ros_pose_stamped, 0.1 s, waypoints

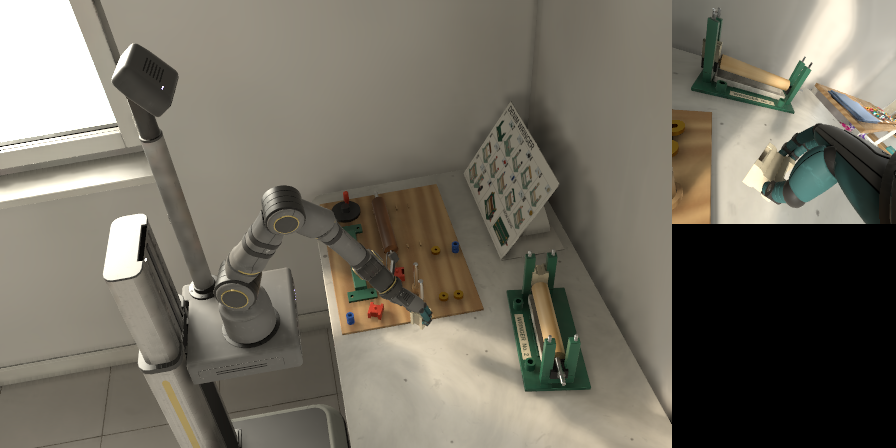R 491 -15 844, 19 17 -97, 66 -75 0, 31, tips 13 17 104, 18 61 105, 3 62 105. Base. Camera 288 -1190 2283, 2 74 -67, 99 -13 -12
pose: {position: {x: 0.4912, y: -0.0147, z: 0.8442}, orientation: {x: -0.927, y: -0.351, z: -0.120, w: 0.047}}
gripper: {position: 0.0314}
thumb: {thumb_x: 0.0133, thumb_y: 0.0174, thumb_z: 0.1042}
index: {index_x: 0.0177, index_y: 0.0612, index_z: 0.1050}
middle: {middle_x: 0.0031, middle_y: 0.0616, middle_z: 0.1050}
base: {forward: 0.0000, left: 0.0000, turn_left: 0.000}

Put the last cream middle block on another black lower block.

pose: {position: {x: 0.5278, y: -0.0721, z: 0.8719}, orientation: {x: -0.963, y: -0.236, z: -0.125, w: 0.032}}
gripper: {position: 0.0178}
thumb: {thumb_x: 0.0155, thumb_y: 0.0435, thumb_z: 0.0961}
index: {index_x: 0.0172, index_y: 0.0435, index_z: 0.1001}
middle: {middle_x: 0.0035, middle_y: 0.0514, middle_z: 0.1018}
base: {forward: -0.0009, left: -0.0001, turn_left: 0.000}
